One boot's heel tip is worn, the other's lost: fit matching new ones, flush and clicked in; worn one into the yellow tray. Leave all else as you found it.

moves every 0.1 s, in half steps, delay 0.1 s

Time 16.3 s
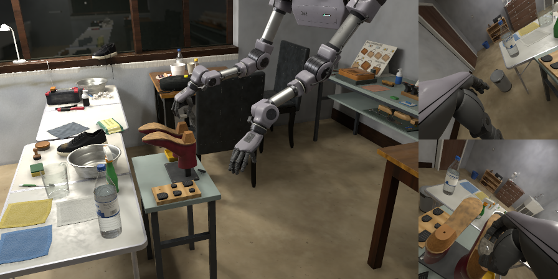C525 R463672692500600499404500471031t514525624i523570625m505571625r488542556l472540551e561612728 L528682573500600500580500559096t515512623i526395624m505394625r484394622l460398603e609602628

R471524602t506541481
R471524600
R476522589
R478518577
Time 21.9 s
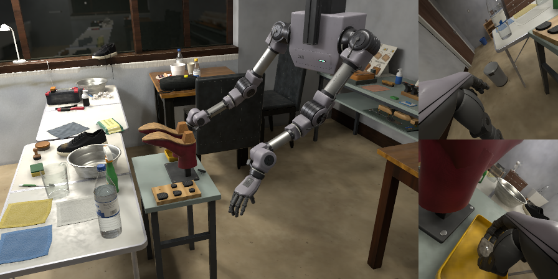C525 R453740727499600500404500471036t515521624i523572625m505572625r488543556l472540551e547653740 L528731573500600500580500559096t515512623i526395624m505394625r484394622l460398603e609651628

R500496500t500500499i500502500m500502500
R500492500t500495500i501505500m500506500r500499501l500499501
R502486500t500490500i501508500m500509500r500499505l500499504
R502478500t500490500i501510500m500510500r500499505
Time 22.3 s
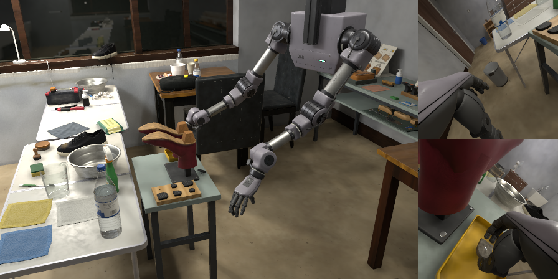C525 R453738727500600500404500471042t515519624i523576626m505576625r488543556l472539551e548653741 L528731573500600500580500559096t515512623i526395624m505394625r484394622l460398603e609651628

R500470500t500494500i501506500m500506500r500499505l500499505
R504458499498504500500t500498500i500502500m500502500r500499505l500499505
R512452494496506501500i500499500m500499500r500499504
R527462488489512502500i500498500m500498500r500499503
